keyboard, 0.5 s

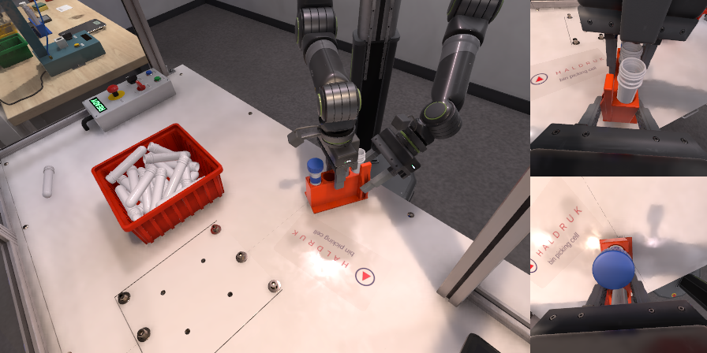R 90 553 475, 0 100 0, -24 0 97, 38. L 151 573 482, -79 58 -20, -24 0 97, 54. Camera 1477, -10 74 66, 99 14 0

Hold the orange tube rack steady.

R> f1 z26 L> x10
